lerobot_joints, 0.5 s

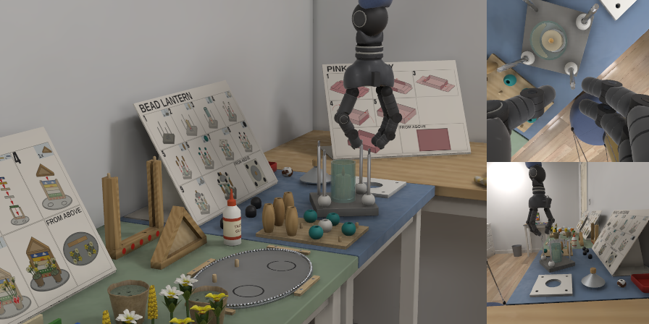R joints -5 128 -14 131 -51 16 -59, 472 -562 177, 0 0 -100, -98 -22 0, 30, tips 0 -27 177, 15 26 178, -15 26 178. Torso joints 642. Base. Camera 730 1197 538, 1 -97 -23, -100 -1 -2
{"j1.pos": -5.0, "j2.pos": 128.1, "j3.pos": -14.0, "j4.pos": 130.9, "j5.pos": -50.6, "j6.pos": 16.1, "j7.pos": -59.1, "grip.pos": 20, "thumb_x.pos": 0.0, "thumb_y.pos": -26.9, "thumb_z.pos": 176.5, "index_x.pos": 15.2, "index_y.pos": 26.0, "index_z.pos": 177.7, "middle_x.pos": -15.2, "middle_y.pos": 25.7, "middle_z.pos": 177.8, "t1.pos": 642.3, "forward.pos": 0.0, "left.pos": 0.0, "turn_left.pos": 0.0}

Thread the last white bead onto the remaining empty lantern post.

{"j1.pos": -18.9, "j2.pos": 127.1, "j3.pos": 3.0, "j4.pos": 129.9, "j5.pos": -53.0, "j6.pos": 14.4, "j7.pos": -31.6, "grip.pos": 20, "thumb_x.pos": 0.0, "thumb_y.pos": -26.2, "thumb_z.pos": 176.5, "index_x.pos": 15.2, "index_y.pos": 26.0, "index_z.pos": 177.6, "middle_x.pos": -15.2, "middle_y.pos": 25.8, "middle_z.pos": 177.7, "t1.pos": 642.3, "forward.pos": -0.1, "left.pos": 0.0, "turn_left.pos": 0.0}
